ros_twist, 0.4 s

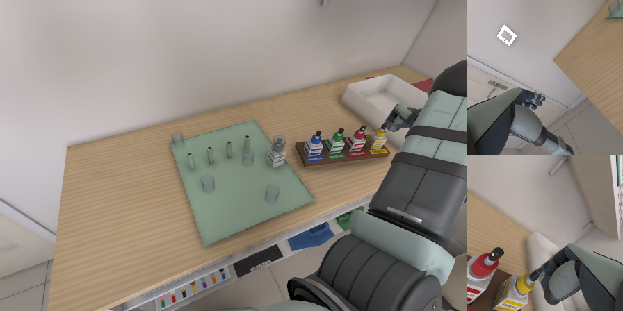R 307 -768 133, 31 -19 -93, 65 -67 35, 0, tips 18 37 67, 14 43 105, 5 37 63, -8 33 56. L 456 327 203, 0 0 -100, -100 0 0, 81, tips 13 10 103, 18 -89 104, 3 -89 105, -11 -90 102. Base. Head -33 48. Camera 117 -41 600, 56 -36 -75, -54 -84 0

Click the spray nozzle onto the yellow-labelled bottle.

right_twist: {linear: {x: 0.000, y: 0.000, z: 0.000}, angular: {x: 0.00, y: 0.00, z: 0.00}}
right_gripper: {position: 0.000}
right_thumb: {thumb_x: 0.000, thumb_y: 0.000, thumb_z: 0.000}
right_index: {index_x: 0.000, index_y: -0.001, index_z: -0.001}
right_middle: {middle_x: 0.000, middle_y: 0.000, middle_z: 0.000}
right_ring: {ring_x: 0.000, ring_y: 0.000, ring_z: 0.000}
left_twist: {linear: {x: 0.000, y: 0.000, z: 0.000}, angular: {x: 0.00, y: 0.00, z: 0.00}}
left_gripper: {position: 0.081}
left_thumb: {thumb_x: 0.000, thumb_y: 0.000, thumb_z: 0.000}
left_index: {index_x: 0.000, index_y: 0.000, index_z: 0.000}
left_middle: {middle_x: 0.000, middle_y: 0.000, middle_z: 0.000}
left_ring: {ring_x: 0.000, ring_y: 0.000, ring_z: 0.000}
cmd_vel: {linear: {x: 0.000, y: 0.000}, angular: {z: 0.000}}
head: {pan: 0.00, tilt: 0.00}
